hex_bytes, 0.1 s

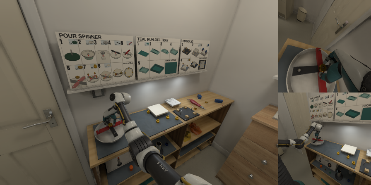R -193 515 542, 0 100 0, -100 0 -6, 20, tips 15 23 124, 15 71 125, 7 44 74, -10 40 66, -21 39 60. Base. Head -38 24. Camera 618, 1 44 90, 100 -2 0

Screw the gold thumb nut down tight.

7FD80B8087FF802892DF4800800800800800800800800800800800800800800800800800800800800
